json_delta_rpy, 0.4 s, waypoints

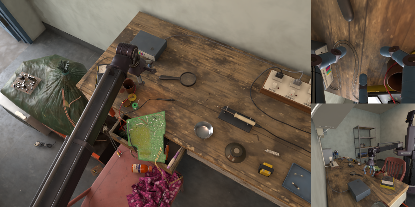R 625 881 55, 14 20 -97, -92 -33 -21, 73, tips 0 -44 146, 38 22 146, -38 22 146. Camera 631 169 1059, 2 47 -88, 97 -22 -10

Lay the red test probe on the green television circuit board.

{"arm": {"position": {"x": 0.1, "y": 0.4, "z": 74.3}, "rotation": {"roll": 0.2, "pitch": -0.1, "yaw": 0.0}, "thumb": {"thumb_x": 0.0, "thumb_y": -0.3, "thumb_z": 0.0}, "index": {"index_x": -0.1, "index_y": 0.2, "index_z": 0.0}, "middle": {"middle_x": -0.4, "middle_y": 0.3, "middle_z": 0.0}}}
